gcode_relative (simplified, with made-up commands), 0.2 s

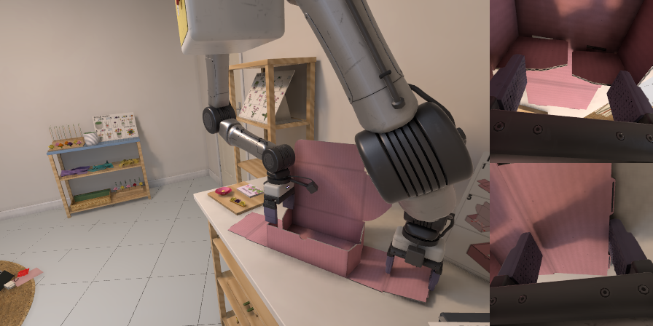R 353 -248 821, -4 5 -100, 60 -80 -7, 77. L 140 35 887, 0 0 -100, -80 -60 0, 94. Base. Camera -136 -646 1293, 23 92 -31, 96 -27 -7

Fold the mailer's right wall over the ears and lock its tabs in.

T1 G91 G1 X-6.2 Y8.6 Z20.8 A-0.6 B0.0 C0.0 S76.2
T2 G91 G1 X0.0 Y0.0 Z0.0 A0.0 B0.0 C0.0 S94.0
